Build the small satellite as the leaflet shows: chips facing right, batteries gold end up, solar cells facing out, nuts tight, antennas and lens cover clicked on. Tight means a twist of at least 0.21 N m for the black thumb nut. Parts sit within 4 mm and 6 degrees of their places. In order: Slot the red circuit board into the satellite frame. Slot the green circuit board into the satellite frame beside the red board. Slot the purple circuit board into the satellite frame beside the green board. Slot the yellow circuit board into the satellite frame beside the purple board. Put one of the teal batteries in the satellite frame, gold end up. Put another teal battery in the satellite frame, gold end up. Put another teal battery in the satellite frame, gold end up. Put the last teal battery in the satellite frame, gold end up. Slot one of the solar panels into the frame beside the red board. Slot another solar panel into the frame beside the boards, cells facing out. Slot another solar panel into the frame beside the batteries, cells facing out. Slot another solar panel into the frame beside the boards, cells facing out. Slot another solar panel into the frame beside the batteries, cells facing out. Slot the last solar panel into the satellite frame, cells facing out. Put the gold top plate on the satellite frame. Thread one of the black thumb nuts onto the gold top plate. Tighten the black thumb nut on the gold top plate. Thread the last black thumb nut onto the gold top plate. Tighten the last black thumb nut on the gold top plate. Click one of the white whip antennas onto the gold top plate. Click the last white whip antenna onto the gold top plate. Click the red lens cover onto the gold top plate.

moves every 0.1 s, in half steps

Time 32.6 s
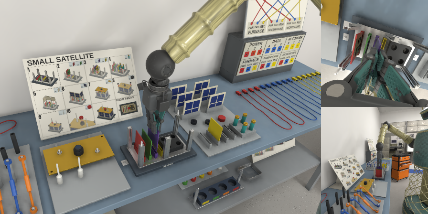C535 R505649426500600500588500547002e591514460

R499518498
R500514500
R500518500e494514506
R500522500
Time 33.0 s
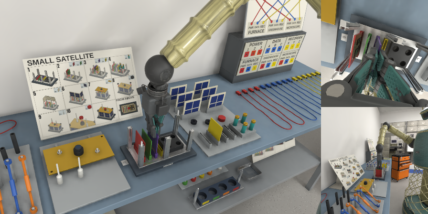C535 R505653426500600500588500547002e589516460

R500524500
R500518500
R502510499
hold
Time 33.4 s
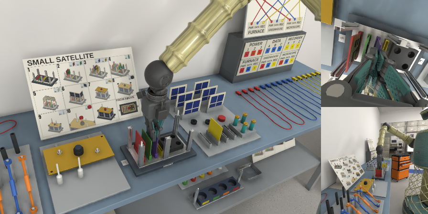C535 R505656426500600500588500547002e587518460

R500504500
hold
R500504500500500500510
R500504500500500500508
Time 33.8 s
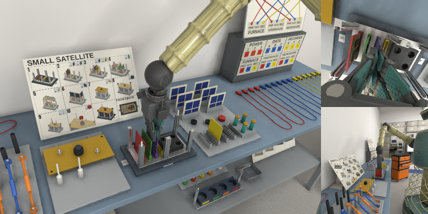C535 R505656426500600500588500547007e587518459

hold
hold
R500494500
R500474500
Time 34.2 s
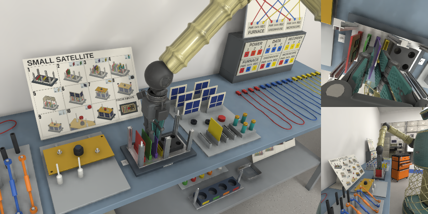C535 R505657426500600500588500547014e587518460

R506452501e529478508
R531442511
R559450522
R577468532
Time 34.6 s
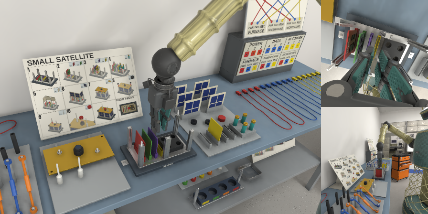C535 R511646429500600500588500547014e597510462

R589488536499500498510e576476534
R592498536e580482540
R593502538e575482533
R593500538e577482527
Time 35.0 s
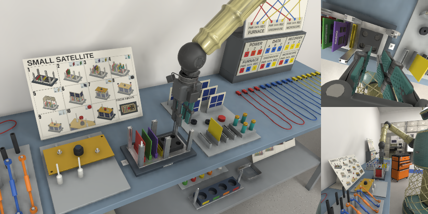C535 R531644437500600500588500547024e614505469

R594500535e581484527
R594500535e582488524
R592502536502500499500e583490523
R586504535e579494521
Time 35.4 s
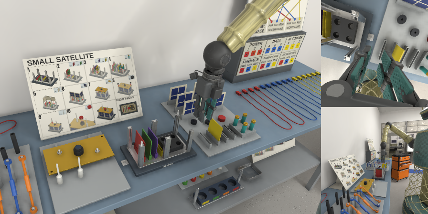C535 R549644444500600500588500547024e633503475

R580508532e571498519
R564516526
R544520517
R520514509
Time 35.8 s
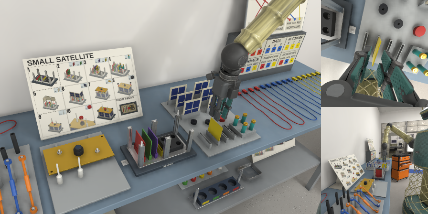C535 R565647450500600500588500547024e645503478

R506504501
hold
hold
R497522499
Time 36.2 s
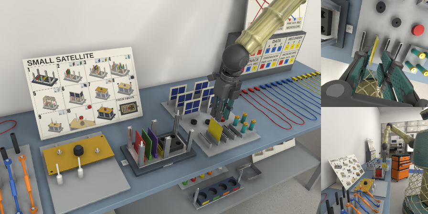C535 R567648450500600500588500547024e645503478

R497546499e465520508
R497552499e463524509
R497544499e468518506
R499524498e481510503
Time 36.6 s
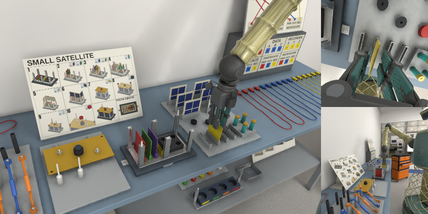C535 R566658451501600500588499547024e637507480

R501506497e494502502
hold
R500500500499500503476
hold
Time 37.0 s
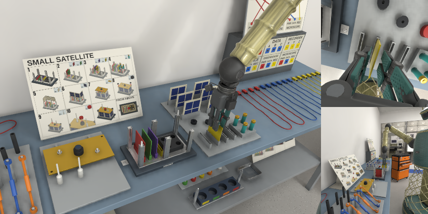C535 R567659450500600500588500547024e636508480

R500498500500500500500
hold
R499496498
R499480498
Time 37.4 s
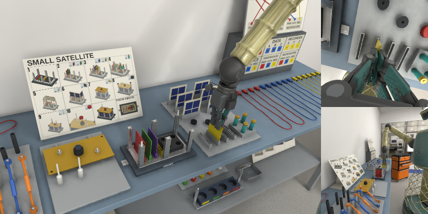C535 R566659450500600500588500547002e636508480

R500460500
R502446499e541478493
R501436497e548478493
R499422498e555474489
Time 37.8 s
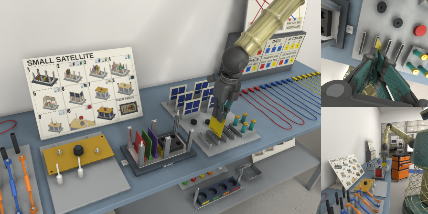C535 R566648450499600500588501547002e645503478

R493410497e557470485
R475410490e533472481
R452426481e494478480
R425456472e448486478
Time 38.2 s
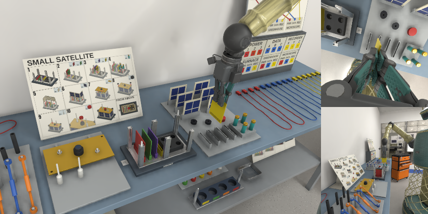C535 R561629448499600500588500547002e652497474

R406484465e415494478
R403498462e403502478
R405500463e408506478
R405500463e410510477
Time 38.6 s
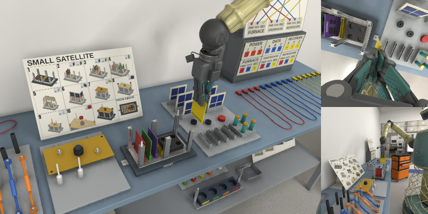C535 R541627441501600500588499547002e632496469

R403500462e413512475
R403502462e414516472
R407508462e416520473
R418528467e418528476
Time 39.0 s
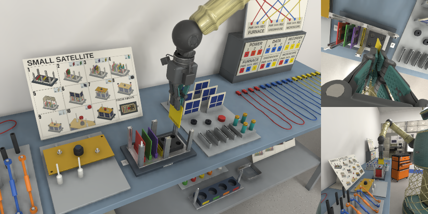C535 R522627434501600500588499547002e612500463

R435550475e422534481
R460570485e437538490
R481578493e450536496
R496568498e464532499
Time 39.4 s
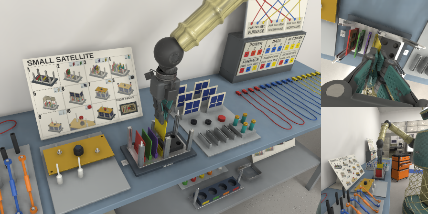C535 R510641429500600500588500547002e598508460

R500548500
R500526500
hold
hold
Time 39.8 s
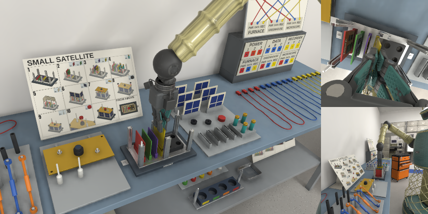C535 R510648429500600500588500547002e594510460

hold
R500508500
R500516500
R499516498
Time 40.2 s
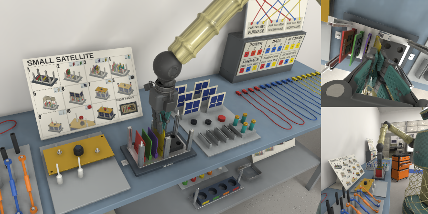C535 R510650429500600500588500547002e593511460

R500514500
R500518500
R500522500
R500522500
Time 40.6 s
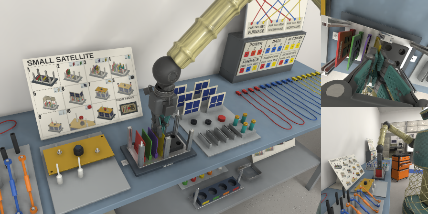C535 R510655429500600500588500547002e591513460

R502518499e491512501
R501510497e494510502
hold
R500502500
hold
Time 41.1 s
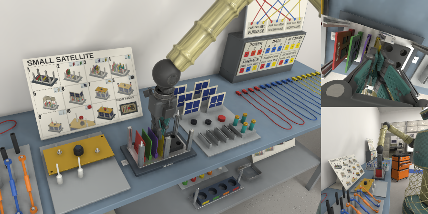C535 R510656429500600500588500547002e590514460

R500502500500500500510
R500502500502500499508
hold
R499498498500500500500
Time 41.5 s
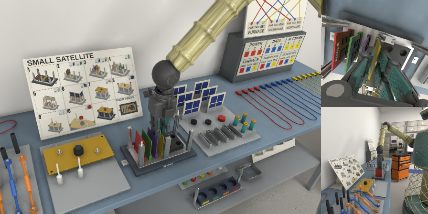C535 R510657429500600501588500547014e590514459

R502494499
R503472501
R508446505e533474507
R535442518500498500500e558468520
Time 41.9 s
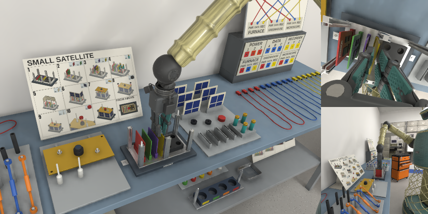C535 R511651430500600500588500547014e594511460

R569458534e576466530
R588478546499496498500e582472536
R592492548499494498516e583480537
R595500549500496500500e585486536
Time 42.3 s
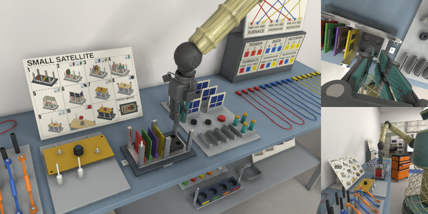C535 R528645439500600500587500550016e611505467

R595500549500496500500e588490534
R595500549501496497500e588492534
R596500550501496497500e591496532
R596500550502494499500e596496529
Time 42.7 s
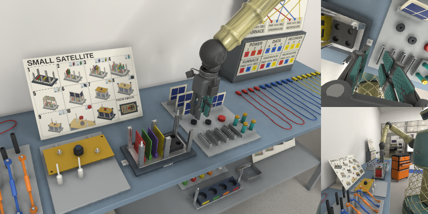C535 R549645449500600500585500552030e632503475

R597500548e600500527
R595500549501496497500
R593500550499496498500
R593502550502496499500e608510517
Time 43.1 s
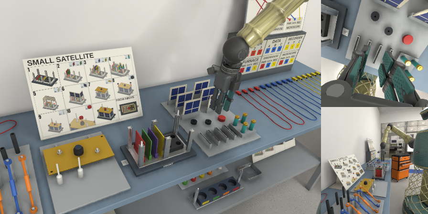C535 R570645460499600499583501555030e655504480

R595506549502496499500e608516514
R589516548501496497500e595520511
R579526542501496497500e576522508
R555538531e540522510
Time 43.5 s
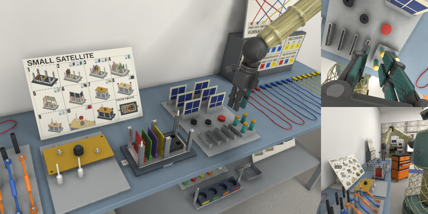C535 R590648470499600499582501558030e678509483

R532544517e506518513
R514530508
R504508502502498499500
hold
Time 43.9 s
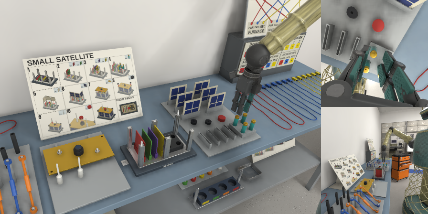C535 R594654472500600500581500559030e679511485

hold
R498522497
R496542498e464516514
R496546498e465522515
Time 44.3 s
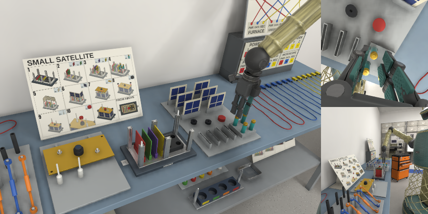C535 R594659472500600500581500559030e675513486

R498538497e470518512
R499520498e483510506
Re497506502
hold
